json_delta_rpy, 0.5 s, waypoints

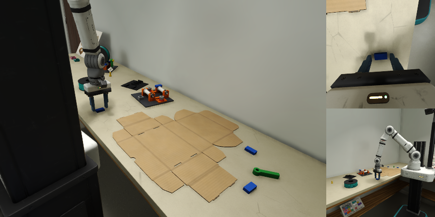R 275 -375 843, 0 0 -100, 14 99 0, 53. Base. Camera -507 75 1294, 58 -68 -46, -74 -67 5

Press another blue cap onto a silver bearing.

{"arm": {"position": {"x": -0.9, "y": 0.4, "z": -9.4}, "rotation": {"roll": -0.1, "pitch": -0.1, "yaw": 0.0}, "grip": 0.12}, "base": {"forward": 0.2, "left": 0.0, "turn_left": 0.0}}
